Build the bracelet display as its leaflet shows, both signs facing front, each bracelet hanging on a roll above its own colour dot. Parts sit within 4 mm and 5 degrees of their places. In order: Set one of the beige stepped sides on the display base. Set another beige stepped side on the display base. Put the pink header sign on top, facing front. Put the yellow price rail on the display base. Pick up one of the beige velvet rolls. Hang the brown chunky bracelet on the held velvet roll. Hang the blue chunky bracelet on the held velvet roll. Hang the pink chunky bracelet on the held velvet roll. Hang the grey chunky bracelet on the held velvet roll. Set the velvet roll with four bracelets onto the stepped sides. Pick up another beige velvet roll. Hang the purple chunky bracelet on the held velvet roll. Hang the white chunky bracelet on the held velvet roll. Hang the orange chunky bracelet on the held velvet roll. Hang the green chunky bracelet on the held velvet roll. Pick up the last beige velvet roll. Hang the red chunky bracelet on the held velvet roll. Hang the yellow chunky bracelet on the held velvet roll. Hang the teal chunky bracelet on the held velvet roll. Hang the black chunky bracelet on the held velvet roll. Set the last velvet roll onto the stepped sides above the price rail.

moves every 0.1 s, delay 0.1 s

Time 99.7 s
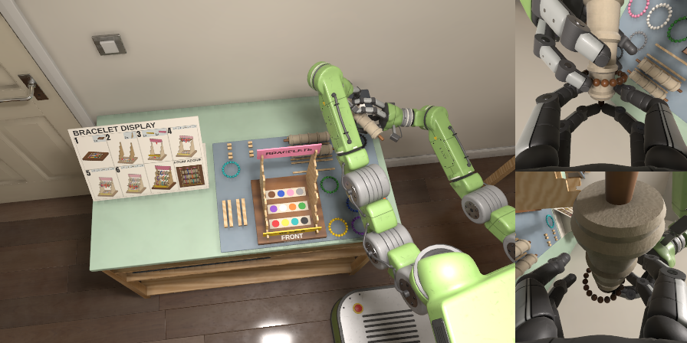C565 R583797435400501503499400503089t519447647i518553647m482550647r482449647e677807363 L576793447540587530430550448030t519523645i518477646m482492641r482509642e578765361

hold
R503499498r500499500
R506499498
R513499499
R519499499
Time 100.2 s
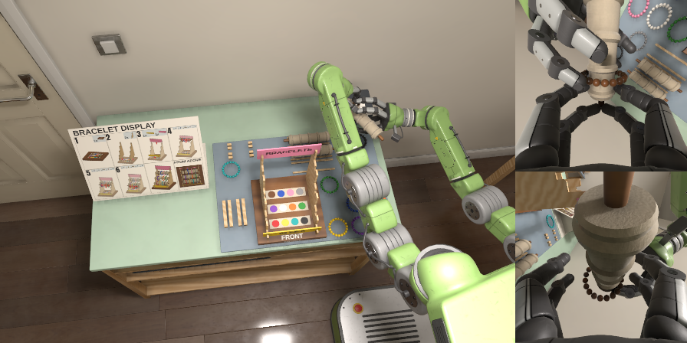C565 R585797435400501504499400503089t519447647i518553647m482553647r482448647e679808362 L576793447540587530430550448030t519523645i518477646m482492641r482509642e578765361

R528498498
R535499497t500503500i500497500m500497500r500502500
R540504496497499498500t500505500i500495500m500495500r500504500
R542510493492499494500
R540520487486498490500t500499500i500499500m500499500r500500499
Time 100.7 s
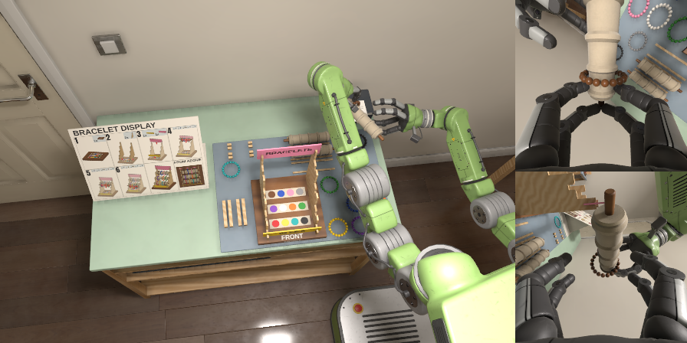C565 R601798434400503503497400506083t519451647i518550646m482550647r482450647e685812360 L576793447540587530430550448030t519523645i518477646m482492641r482509642e578765361

R535527481482497486500t500506500i500489500m500489500r500510500
R525532474479496483500t500499500i500499500m500499500r500502500
R515535470478496482500t500503500i500494500m500494500r500506500
R504537466477495481500t500499500i500504500m500504500r500497500
R495537463477494480500
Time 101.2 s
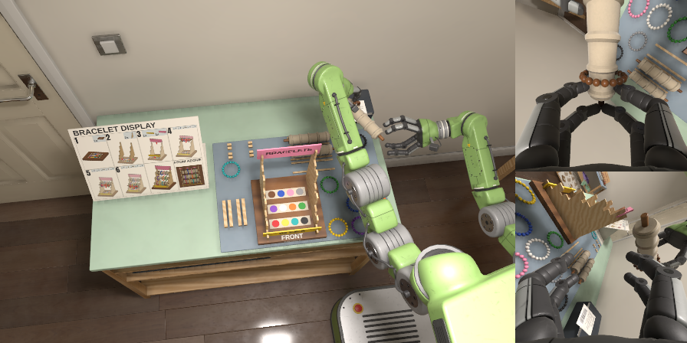C565 R615815422405530493470413539075t519453647i518544647m482544647r482455647e692815354 L576793447540587530430550448030t519523645i518477646m482492641r482509642e578765361

R486537461477494479500r500497500 Lm500522485
R481536461478495479500
R477535462479495479500
R474534463479495479500
R474533465480495479500
